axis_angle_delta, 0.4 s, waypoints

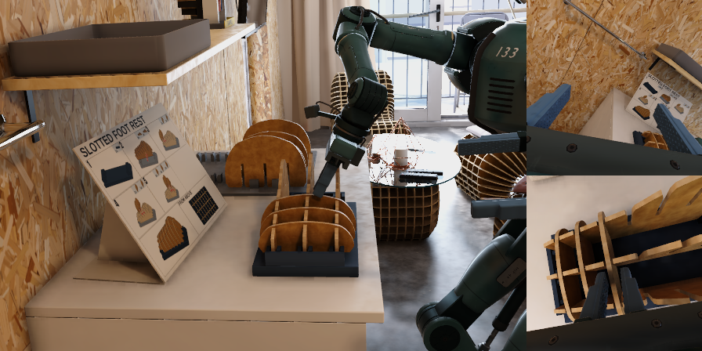R 476 26 129, 45 -8 -89, -19 -98 -1, 18. L 354 508 298, 97 -23 -7, -19 -92 35, 110. Base. Camera 646 1229 546, -4 -95 -30, -100 6 -5

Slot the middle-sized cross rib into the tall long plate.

right position: -1.5 -4.9 3.5; rotation: 0.43 0.90 0.00 0.5
left position: 0.0 0.0 0.0
base: 0.0 0.0 0.0
